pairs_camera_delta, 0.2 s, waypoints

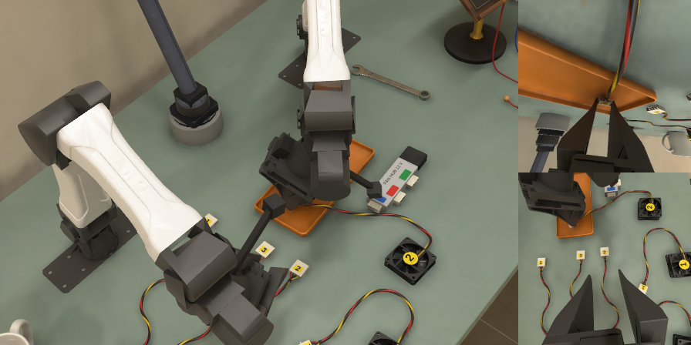R 16 135 1003, 39 17 90, 84 35 -43, 45. L 59 48 1186, -48 44 75, -30 73 -62, 23. Camera 968, -9 -63 -77

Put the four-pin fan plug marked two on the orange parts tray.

R: rotation rx=+0.1 ry=+0.0 rz=+0.1 | L: position x=-1 y=+1 z=-1 rotation rx=-0.3 ry=-0.2 rz=+0.1 grip=+19
